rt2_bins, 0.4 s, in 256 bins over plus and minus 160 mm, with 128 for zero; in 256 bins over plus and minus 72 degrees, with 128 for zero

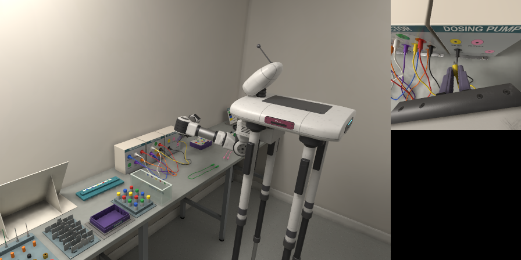R 829 -141 149, 53 15 -83, 27 -96 -1, 12. Base. Camera -394 1360 966, 54 -76 -35, -80 -60 6

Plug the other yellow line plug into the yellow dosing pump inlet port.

0 154 136 118 130 120 104 255 128 128 128
